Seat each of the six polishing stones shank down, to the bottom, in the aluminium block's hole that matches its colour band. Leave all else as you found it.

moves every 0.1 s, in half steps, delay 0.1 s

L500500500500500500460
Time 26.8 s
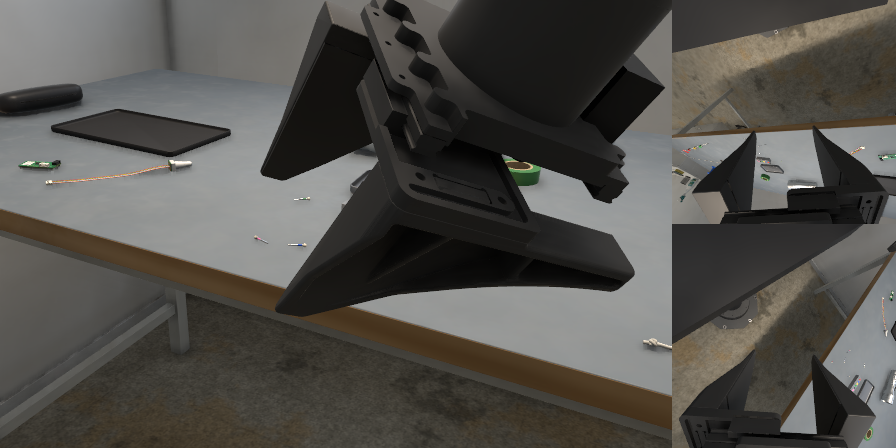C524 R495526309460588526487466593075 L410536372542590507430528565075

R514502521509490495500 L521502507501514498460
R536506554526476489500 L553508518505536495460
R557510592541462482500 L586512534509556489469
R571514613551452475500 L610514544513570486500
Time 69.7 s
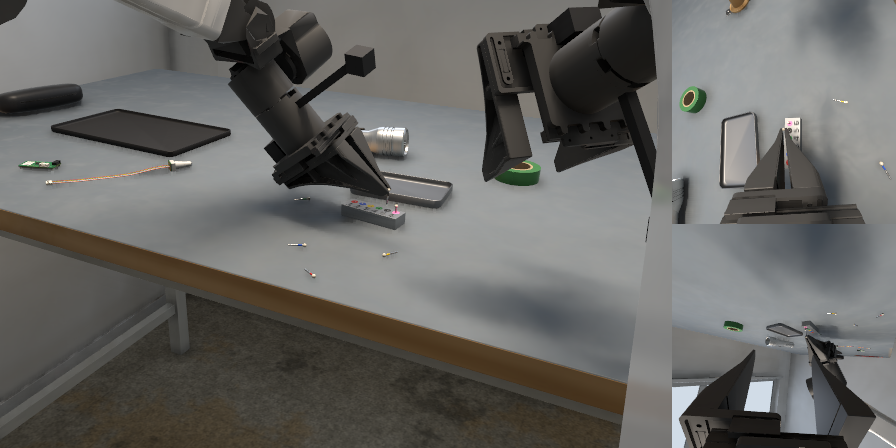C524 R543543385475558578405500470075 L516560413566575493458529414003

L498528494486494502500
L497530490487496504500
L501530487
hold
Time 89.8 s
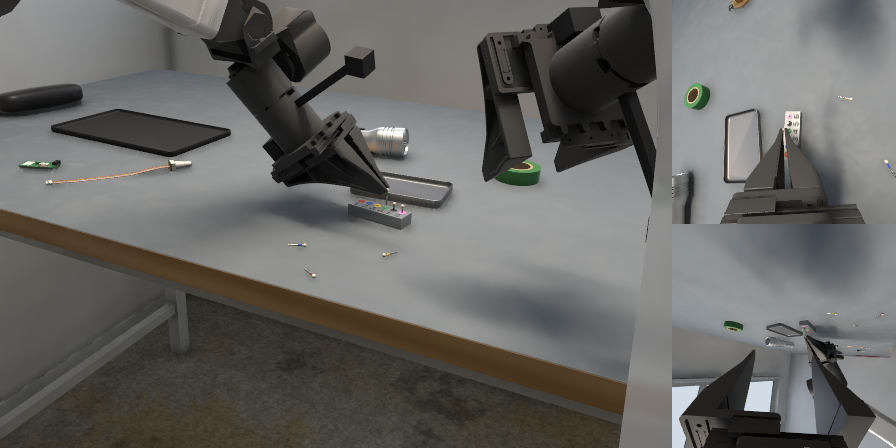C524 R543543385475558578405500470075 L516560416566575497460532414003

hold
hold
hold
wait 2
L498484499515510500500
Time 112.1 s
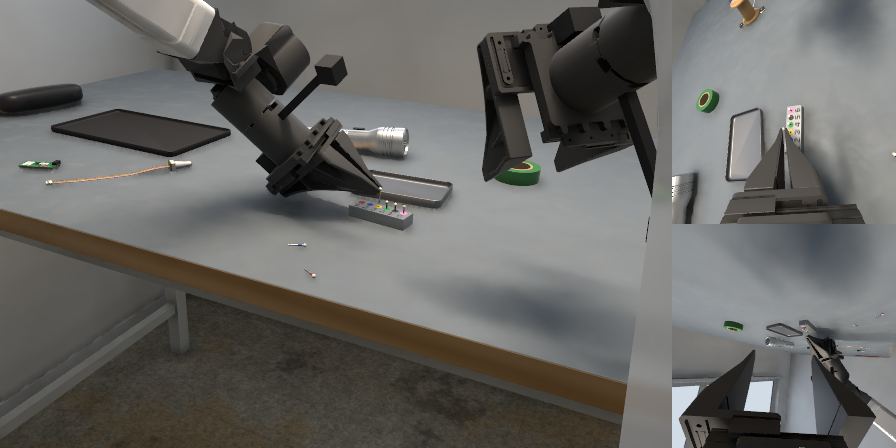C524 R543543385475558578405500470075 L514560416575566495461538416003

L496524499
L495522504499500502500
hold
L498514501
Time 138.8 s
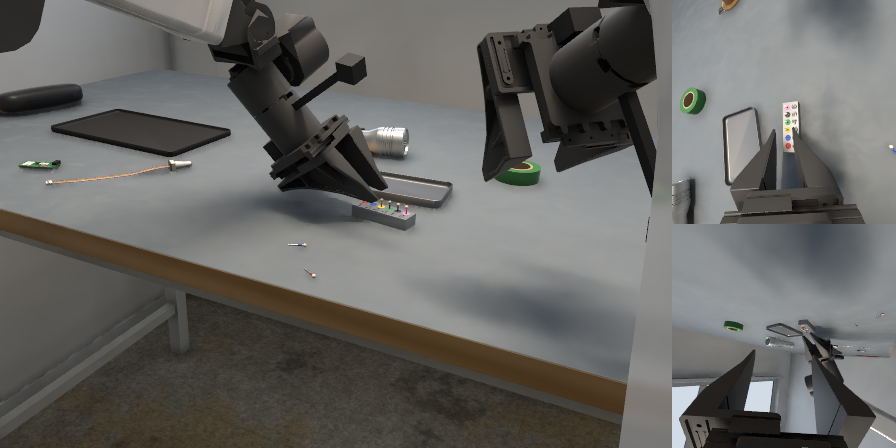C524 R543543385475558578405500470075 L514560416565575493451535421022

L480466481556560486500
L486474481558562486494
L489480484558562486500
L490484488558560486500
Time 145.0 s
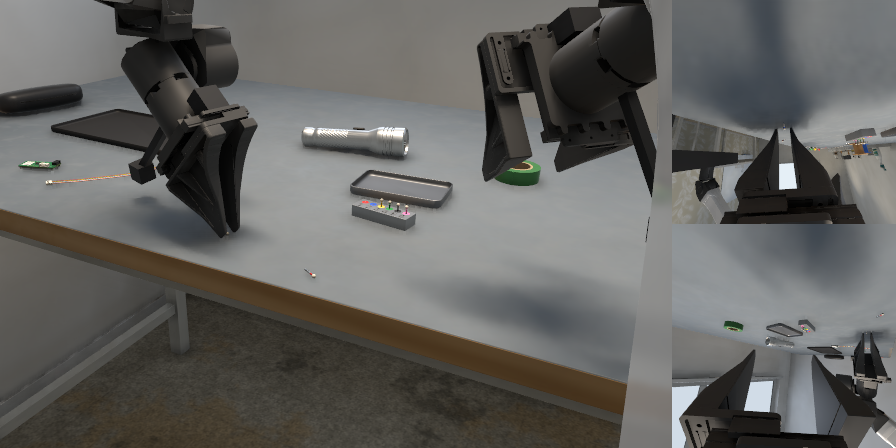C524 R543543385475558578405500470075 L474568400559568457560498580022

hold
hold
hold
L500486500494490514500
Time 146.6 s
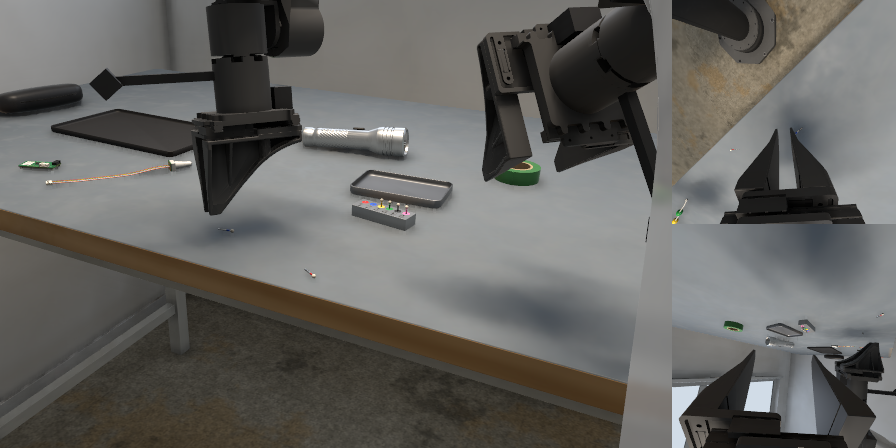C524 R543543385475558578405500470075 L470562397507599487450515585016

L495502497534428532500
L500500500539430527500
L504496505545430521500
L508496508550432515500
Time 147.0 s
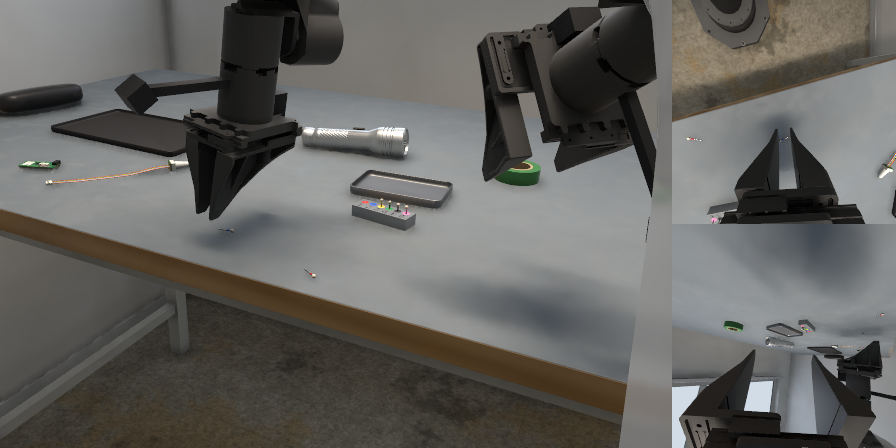C524 R543543385475558578405500470075 L469562397486599508415484550016

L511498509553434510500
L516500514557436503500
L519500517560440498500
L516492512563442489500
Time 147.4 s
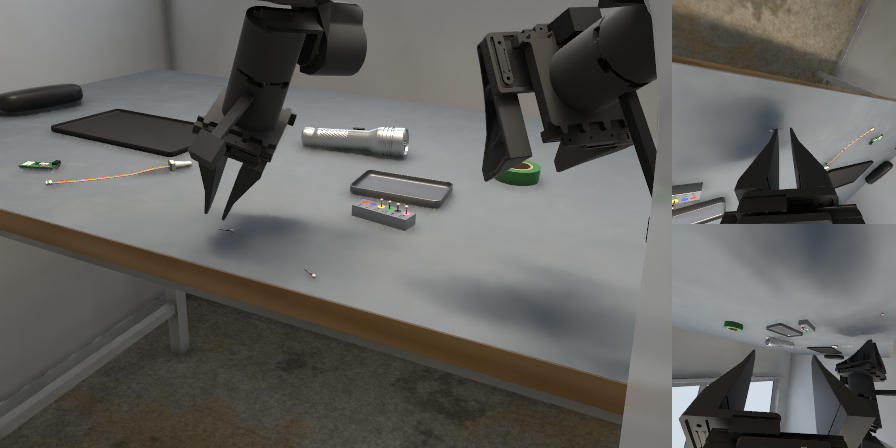C524 R543543385475558578405500470075 L471563399470590532405469499016

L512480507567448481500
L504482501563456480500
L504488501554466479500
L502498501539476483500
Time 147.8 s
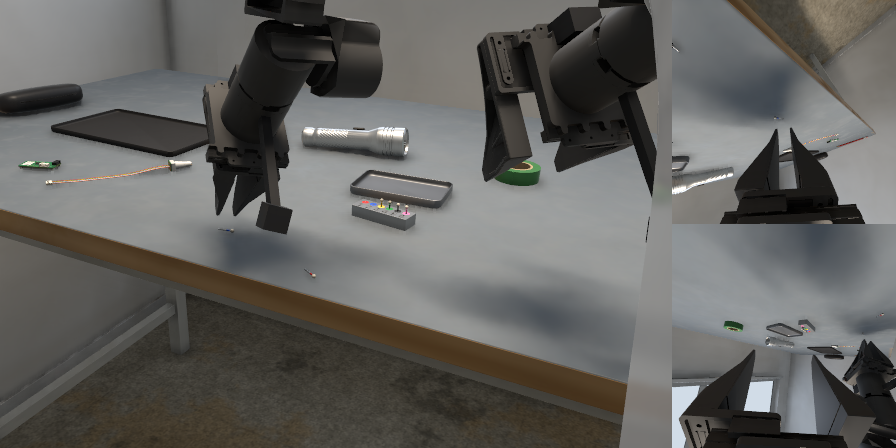C524 R543543385475558578405500470075 L473562401461575554412487455016

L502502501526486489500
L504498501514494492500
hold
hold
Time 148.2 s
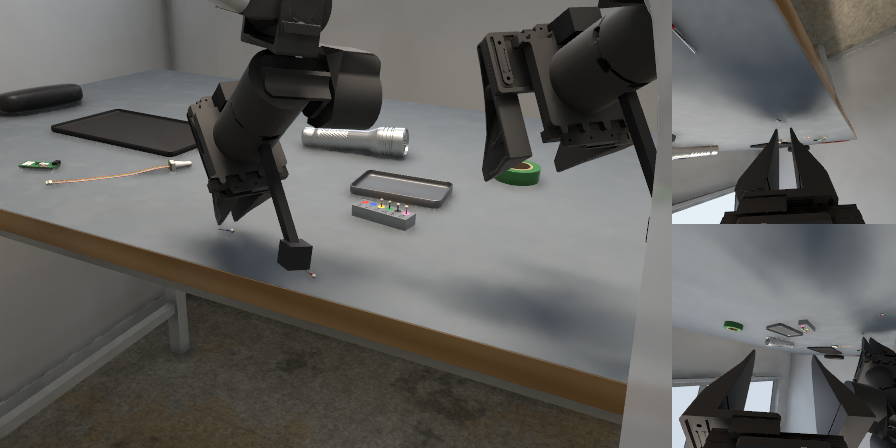C524 R543543385475558578405500470075 L473564401459567562418503443016

hold
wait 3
L502496508495486491500
L499504513489474482500
L504508515486472481500
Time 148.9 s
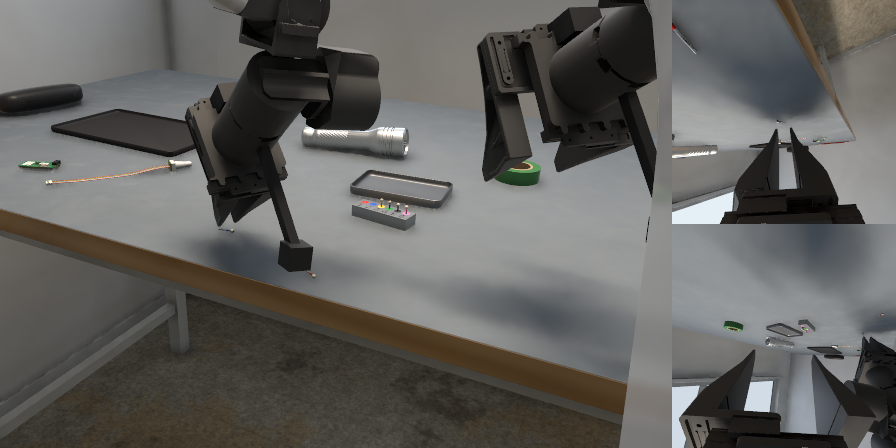C524 R543543385475558578405500470075 L472564401459568560420504441016

L499514513490476486500
L496518507492484494500
L494516502
hold
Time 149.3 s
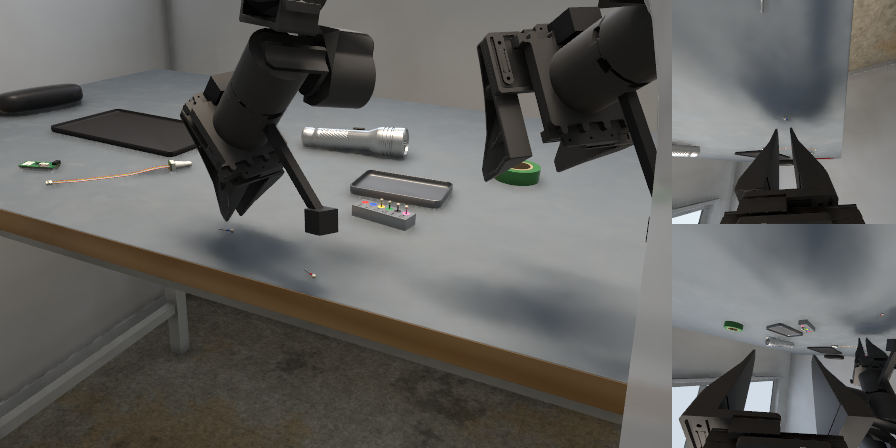C524 R543543385475558578405500470075 L473564403458576550430508429016

hold
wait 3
L498514501501500502500
L497524503501500504500
L495528504499500504500
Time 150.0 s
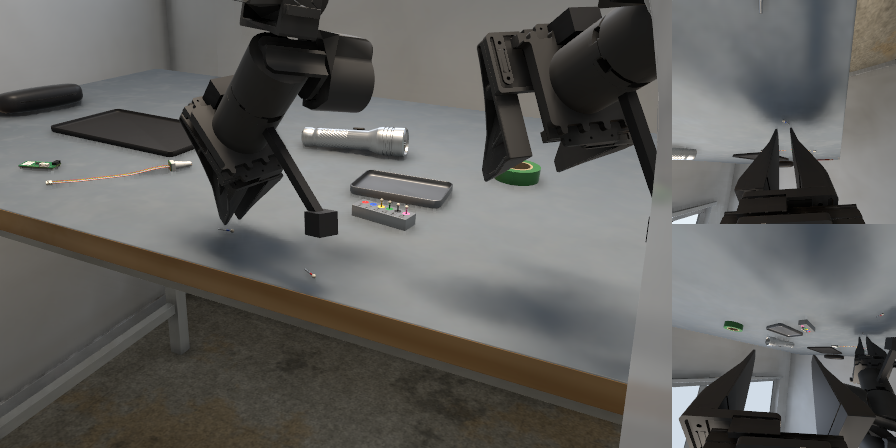C524 R543543385475558578405500470075 L473565403458576550430508429016

L494530500
L496522499499500504500
hold
hold
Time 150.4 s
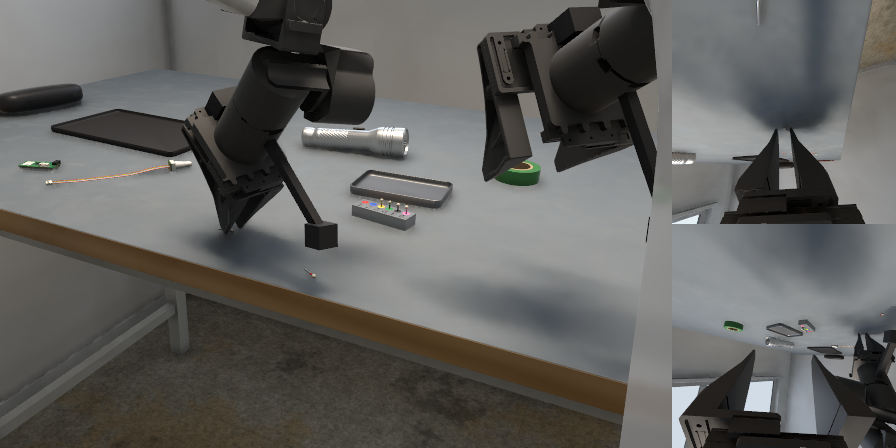C524 R543543385475558578405500470075 L473568404457576550430507429016

hold
hold
hold
L496514499499500504490
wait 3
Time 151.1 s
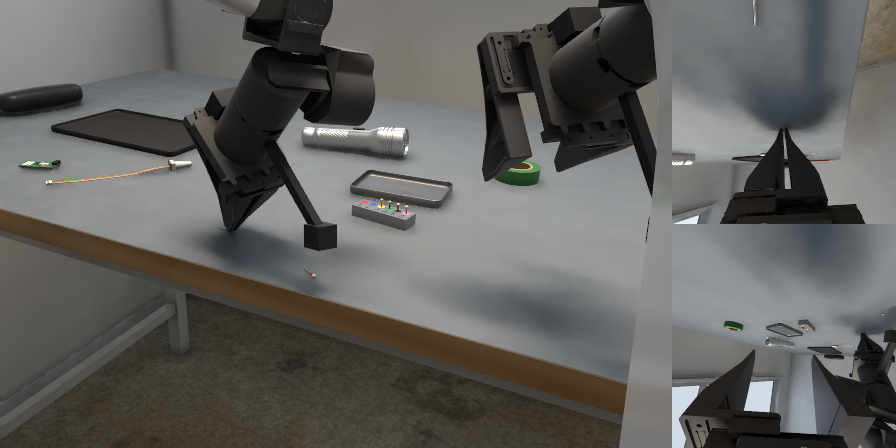C524 R543543385475558578405500470075 L473568403457576549430506429003

hold
hold
L508484492495516497500
L522458483490536493500
L532452472487556489500
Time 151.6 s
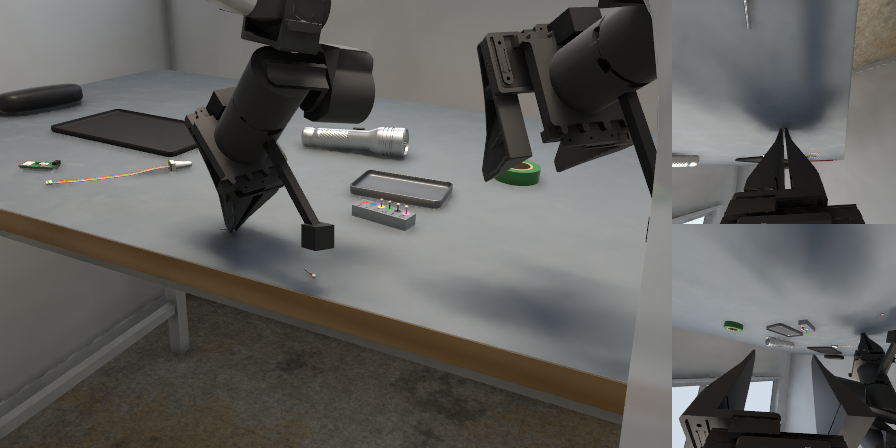C524 R543543385475558578405500470075 L474567402461577550425505434003

L545460467488572487500
L549472461494582487500
L549478461499586488500
L546486462506584492500
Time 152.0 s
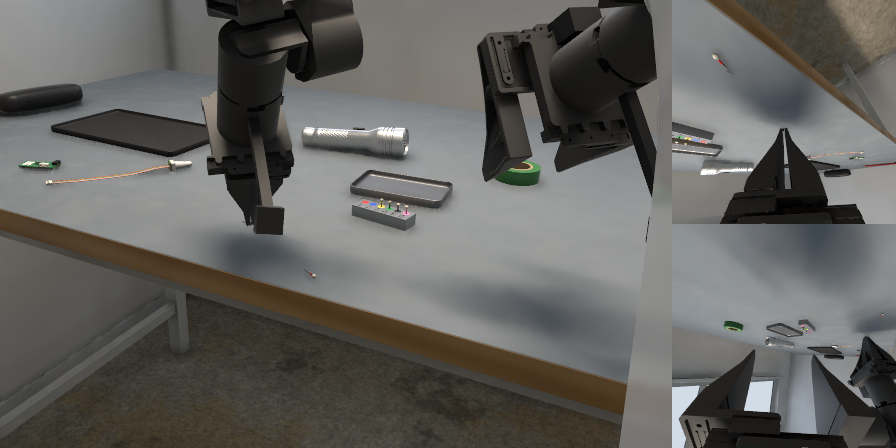C524 R543543385475558578405500470075 L481562396492582556403507476003

L542490463513580494500
L534498466517570495500
L529504471517560495500
L517522479510540499500
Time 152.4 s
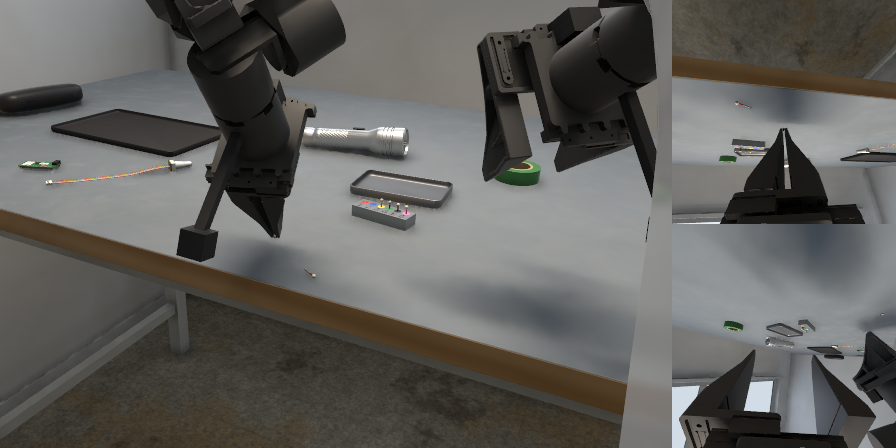C524 R543543385475558578405500470075 L488563390524577559404509527003

L508536485504522501500
L504528491
L500522494501504502519
hold
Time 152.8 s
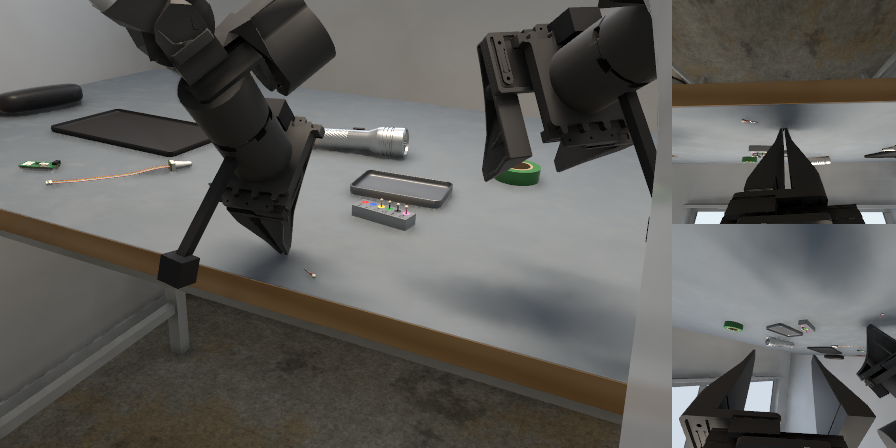C524 R543543385475558578405500470075 L490566389532575558409508540003

hold
L495518491
hold
hold
hold
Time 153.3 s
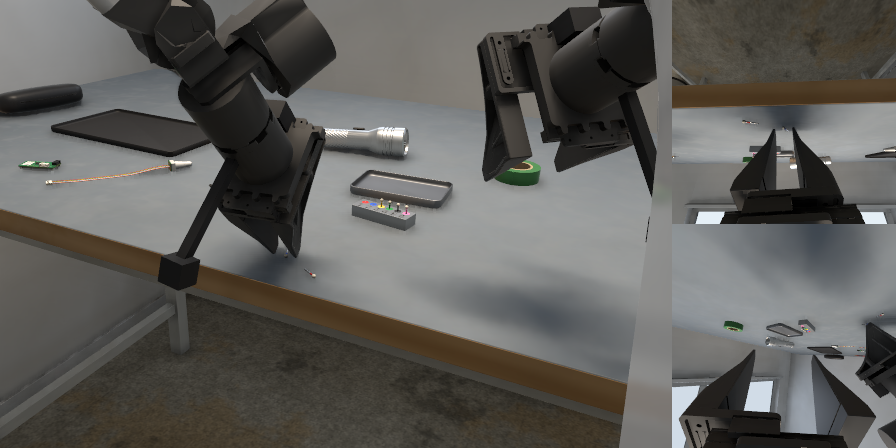C524 R543543385475558578405500470075 L490567388532575558409508540022

L501486498506496500500
L506462500514490498500
L501472498518484499500
L497492497521484500494
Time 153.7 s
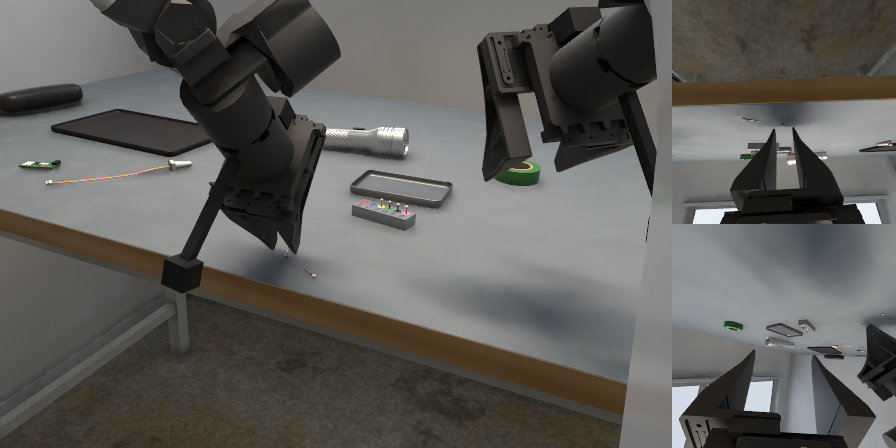C524 R543543385475558578405500470075 L490565388529572563407505536022

L498500499518486499500
L500504500514490498500
hold
L493516496502496501500
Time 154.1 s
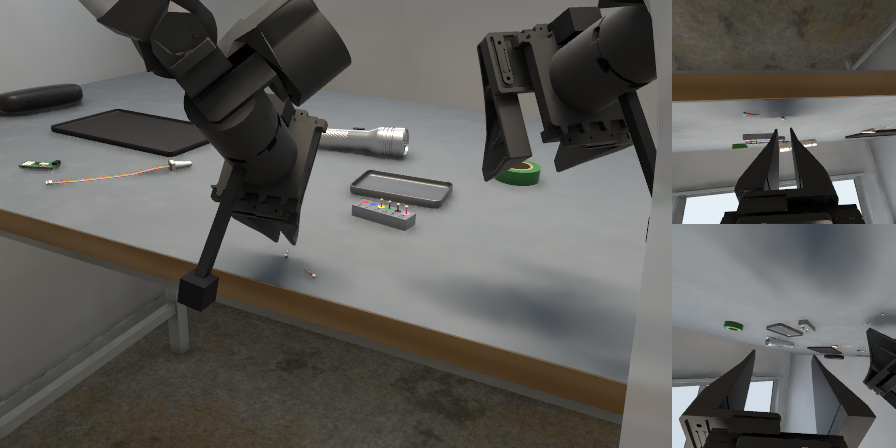C524 R543543385475558578405500470075 L491563388524564573404503529016

hold
L493516496
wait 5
L498520501
L501526504501498502500
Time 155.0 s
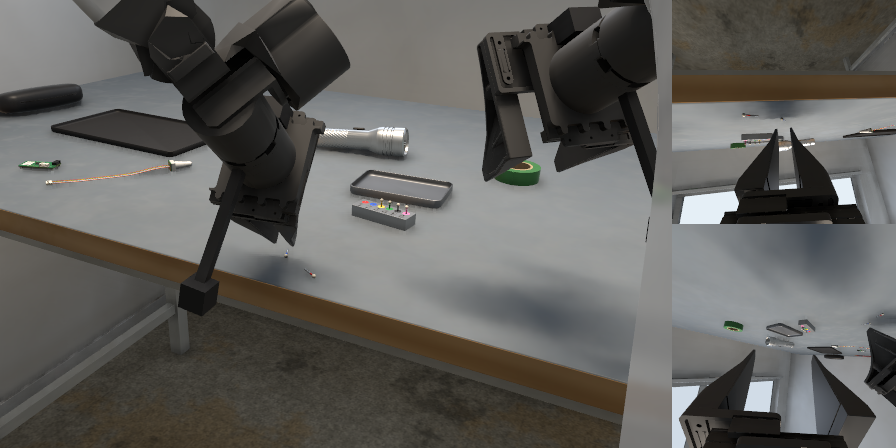C524 R543543385475558578405500470075 L490563388523564573404503528016

L502528501
L502524501
hold
L502512501502500501500
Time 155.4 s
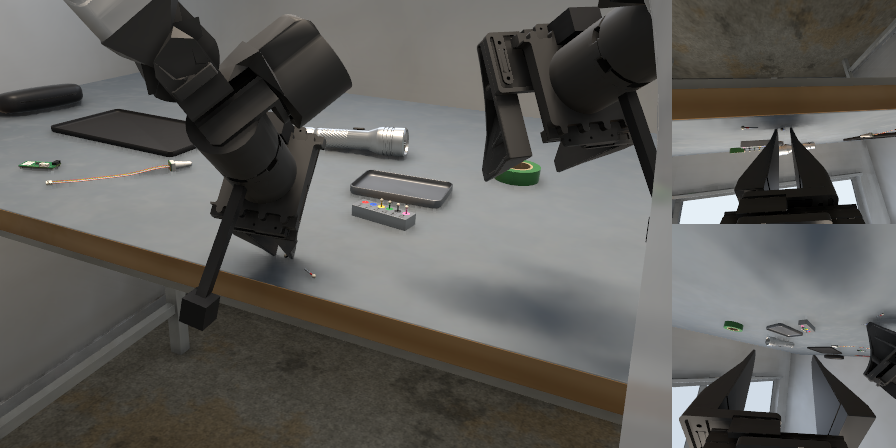C524 R543543385475558578405500470075 L490567389522564573404502527016

hold
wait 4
L498514501501500502490
hold
L498514501
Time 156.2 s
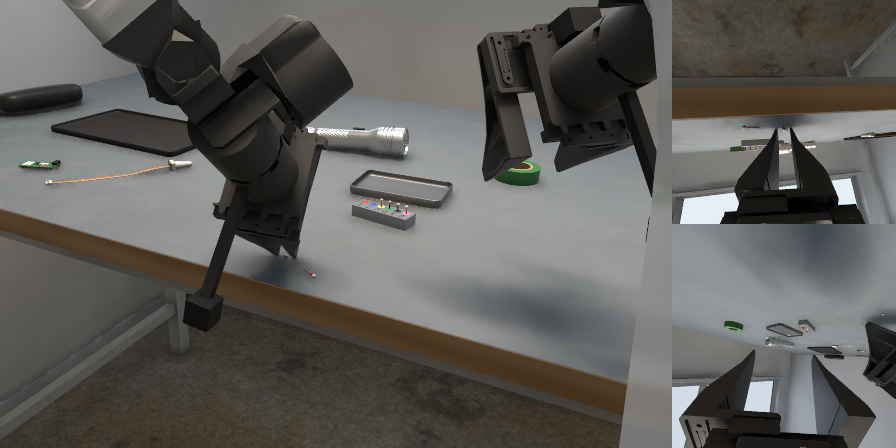C524 R543543385475558578405500470075 L490567389523563574404503528016

hold
hold
L496514499499500504497
hold
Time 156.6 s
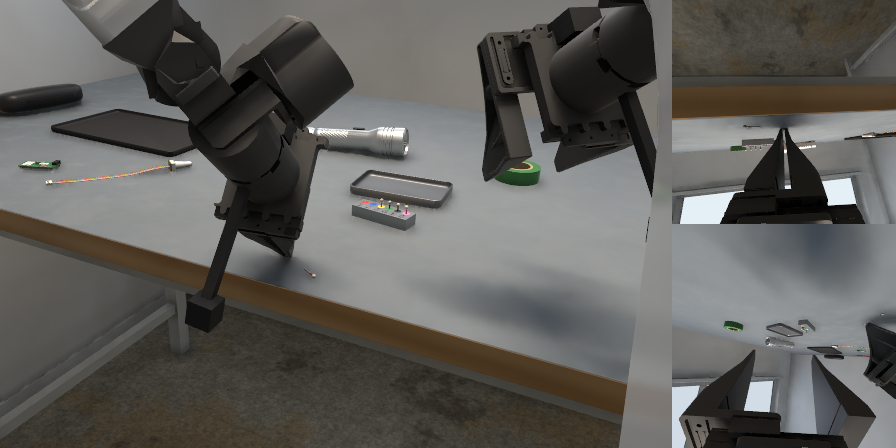C524 R543543385475558578405500470075 L491567389523563574404503528003

hold
L496512499499500504509
hold
hold
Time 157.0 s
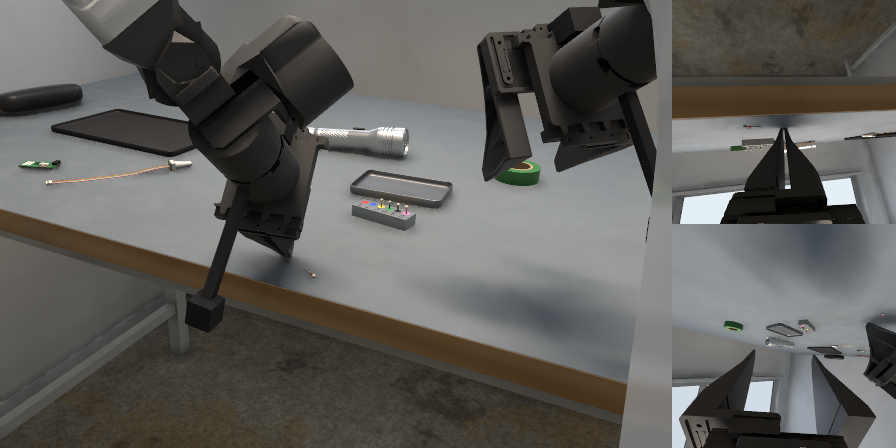C524 R543543385475558578405500470075 L491567389523563574404503527003

L496514499
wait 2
L507470510492496492500
L516434520482490480500
L526434532464482467500
L531454545451474460500
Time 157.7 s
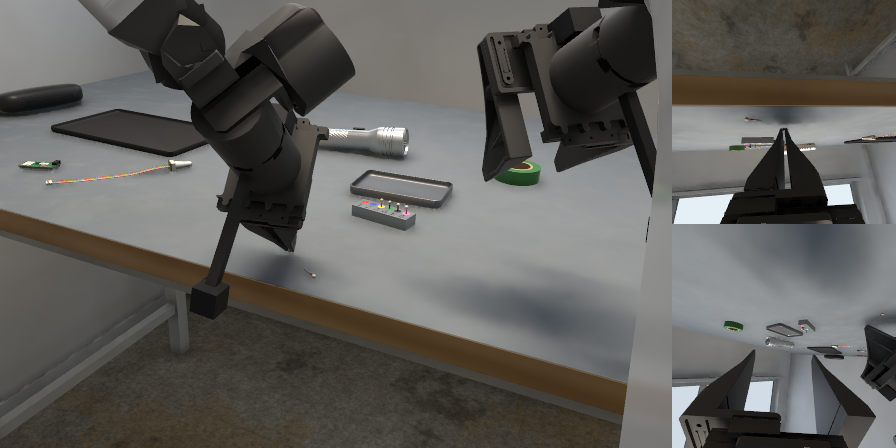C524 R543543385475558578405500470075 L491564390524567571403508525003

L535470552444468455500
L538482554442466454500
L534498549439464459500
L528508542436464466500
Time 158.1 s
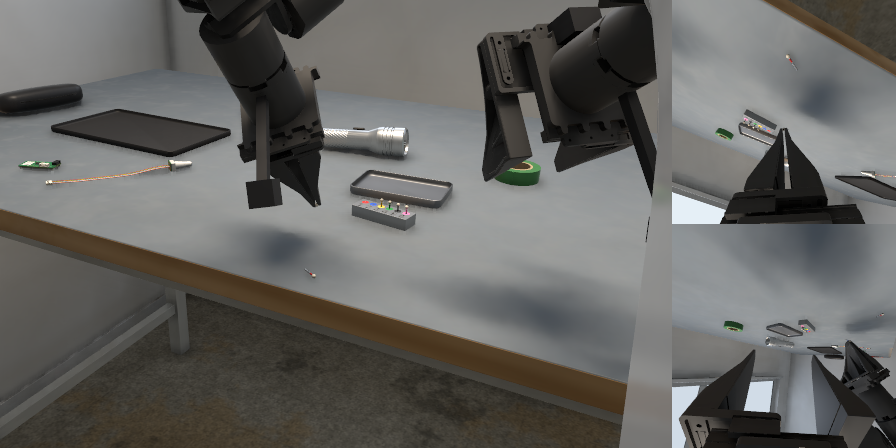C524 R543543385475558578405500470075 L498556399535579550409541498003

L524510541437462468500
L524506543435460468500
L527504544436460470500
L529502544436462470500
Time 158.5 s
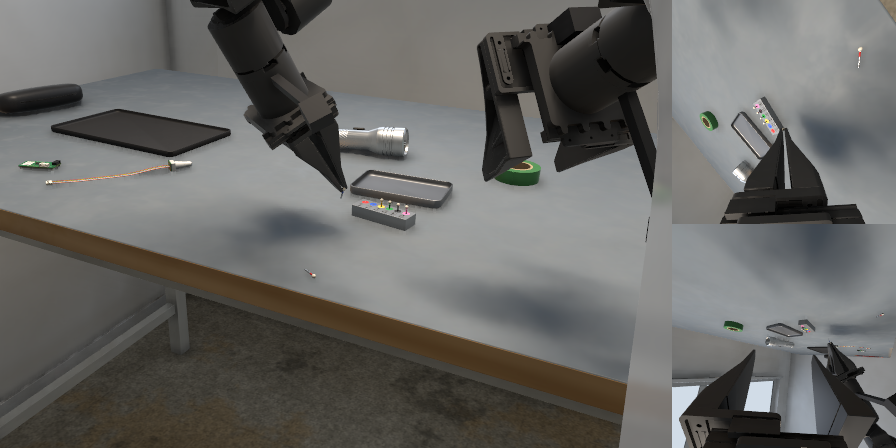C524 R543543385475558578405500470075 L504556407546585525427552456003

L526506541439464474500
L522510535444468478500
L517516531452472484500
L510522522459478488500
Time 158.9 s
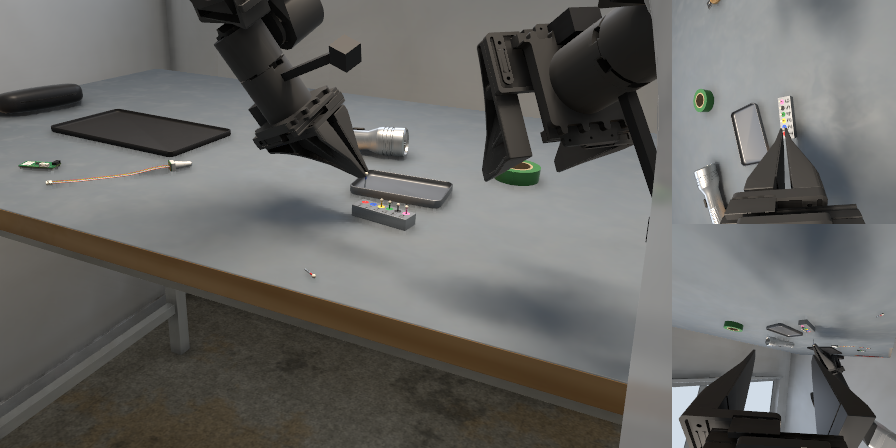C524 R543543385475558578405500470075 L510555415559581504451540423003

L509528516473486491500
L505530511484494496500
L502524506493498498500
L499516504496498499500
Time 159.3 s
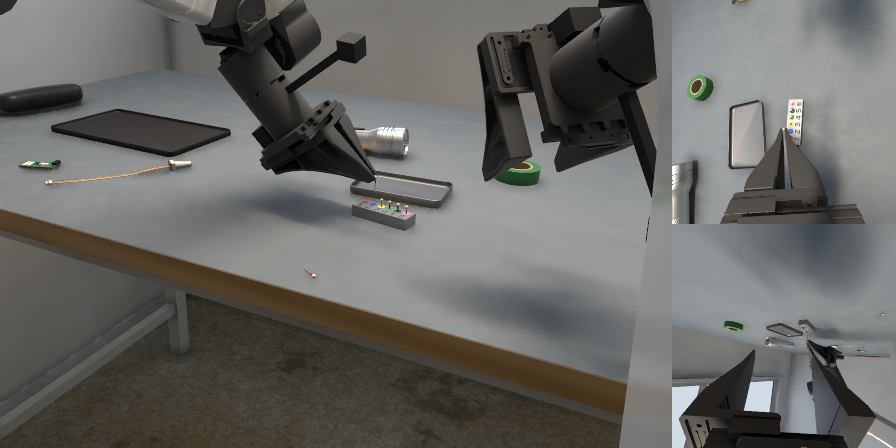C524 R543543385475558578405500470075 L512558419564577496461528412003

L499512502
hold
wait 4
L493526498495500505500
L490536494494500508500
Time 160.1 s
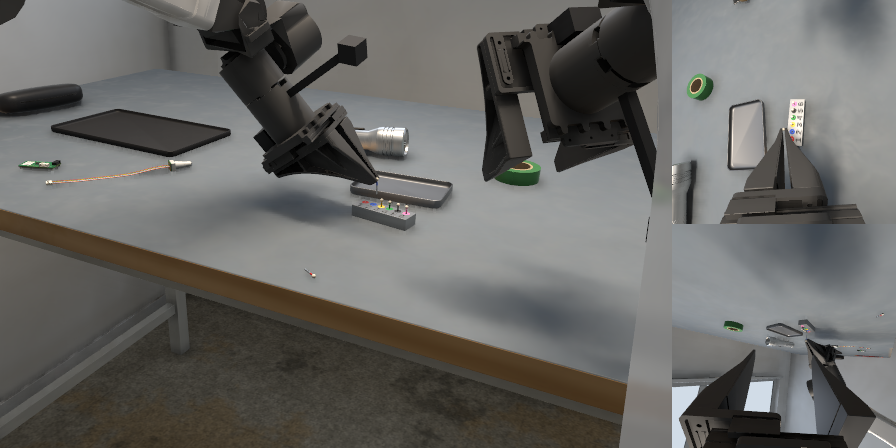C524 R543543385475558578405500470075 L513558419565576496462528412003

L491538496494498508500
L494530500
hold
hold
hold
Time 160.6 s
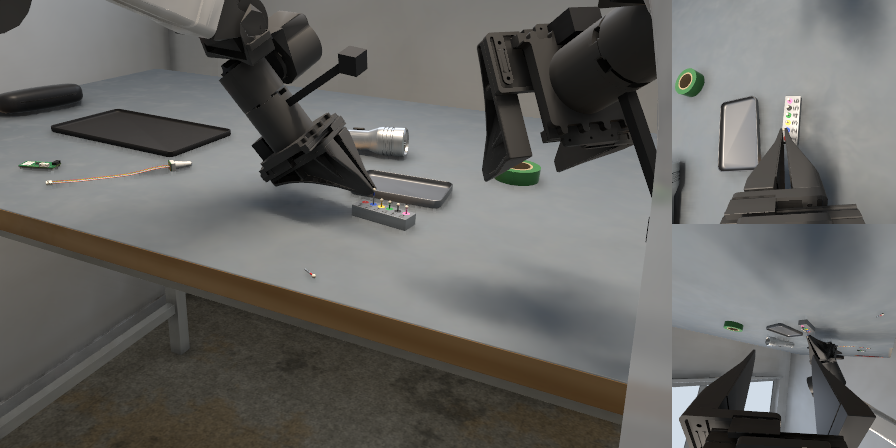C524 R543543385475558578405500470075 L512561418563578494461525411003

hold
L493524498
hold
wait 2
L499498502502500501500
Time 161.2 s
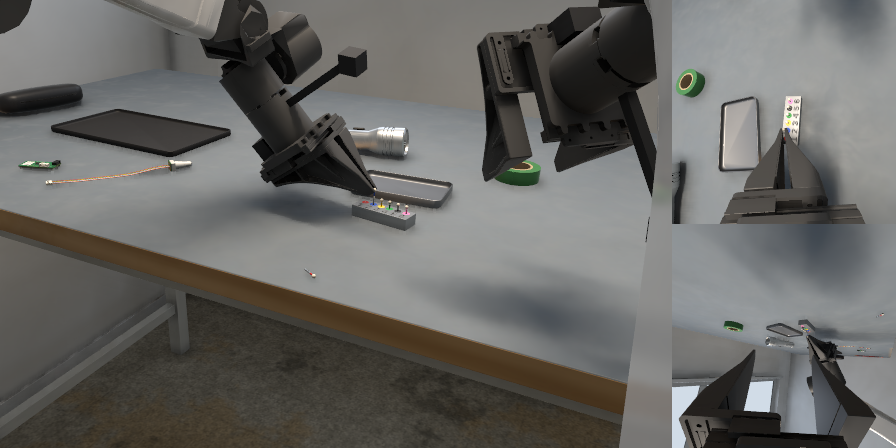C524 R543543385475558578405500470075 L512561418563577494461526412003

L502476506506500498500
L501474510
L502478508
L501500504502500501500
L497520505501500502500
L499524502501500502500
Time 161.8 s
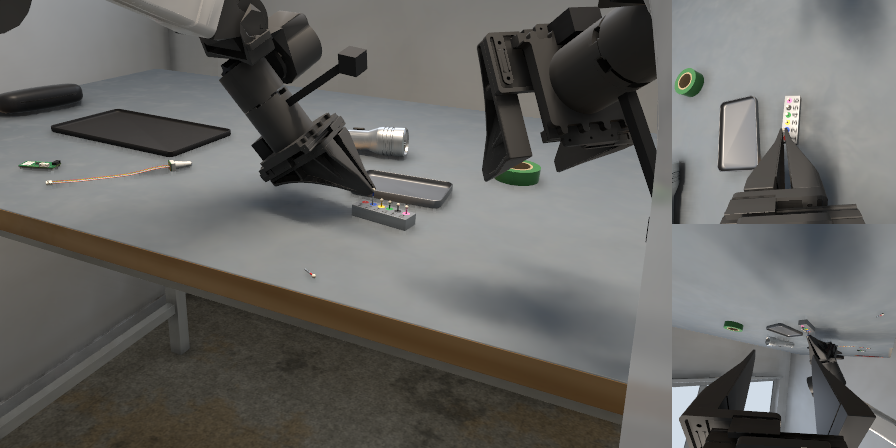C524 R543543385475558578405500470075 L512561418563578494461525411003

hold
hold
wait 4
L498506501502502501500
L501492502506504500500
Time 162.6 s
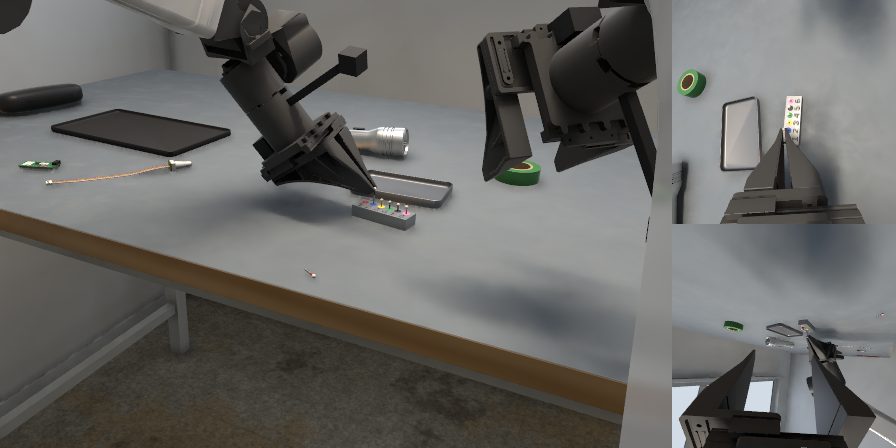C524 R543543385475558578405500470075 L512561418563577495461526412003

L498508501
L496524501499500504500
L494526500
hold
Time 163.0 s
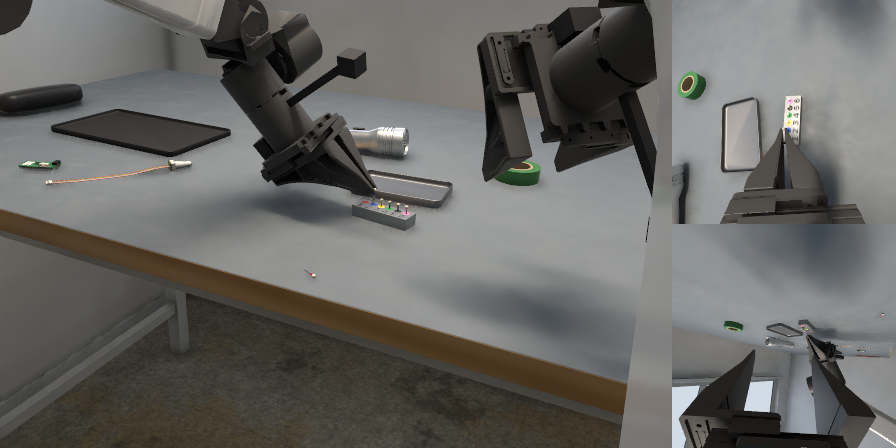C524 R543543385475558578405500470075 L513561418563577495460527413003

hold
L495526497
hold
hold
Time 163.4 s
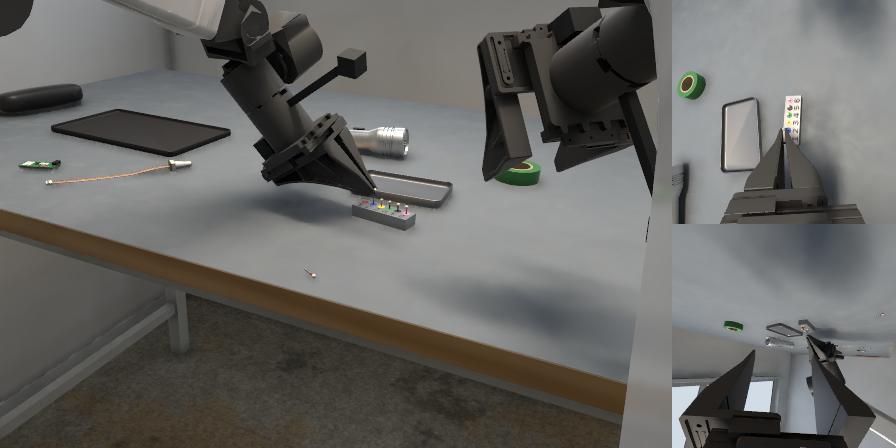C524 R543543385475558578405500470075 L513561418563577495460527413003

L498500501502502501500
L502486501506504498500
L499504498502502501500
L496524499499500504500
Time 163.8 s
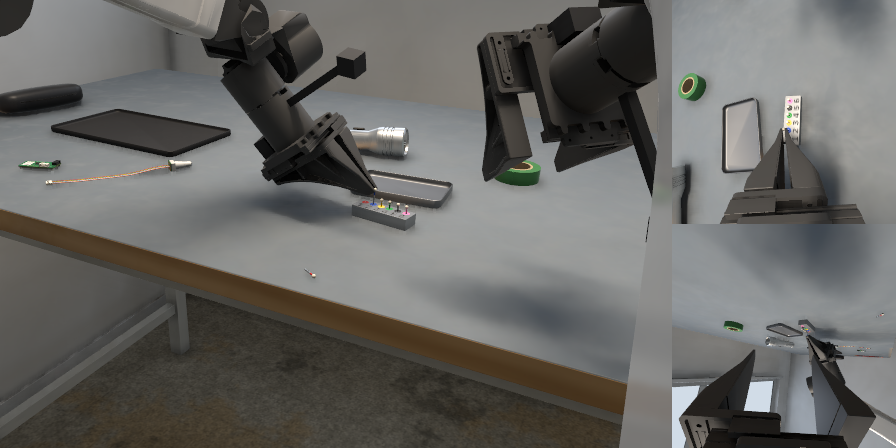C524 R543543385475558578405500470075 L513561418563577495458528414003

L495526497497500503500
hold
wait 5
L498520499501502502500
L498520501502504501500
